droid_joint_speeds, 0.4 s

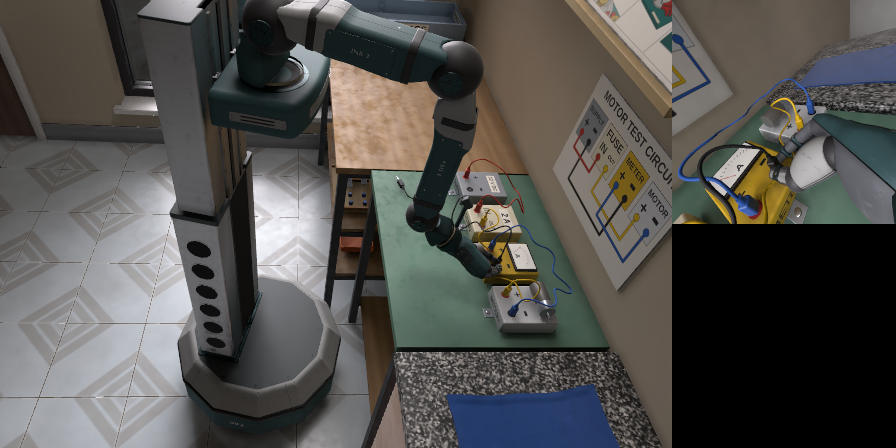R joints 8 86 97 -60 78, 617 -39 854, 67 50 -54, 49 -85 -19, 0, tips 15 35 124, 18 56 125, 7 45 63. Torso joints 860. Base. Camera 303 -863 1762, -7 68 -73, 98 19 8

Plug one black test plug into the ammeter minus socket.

[0.00, -0.07, 0.08, -0.02, 0.00, 1.00, 0.000, 0.000, 0.000, 0.000, 0.000, 0.000, 0.000, 0.000, 0.000, 0.000, 0.000, 0.000, 0.000]
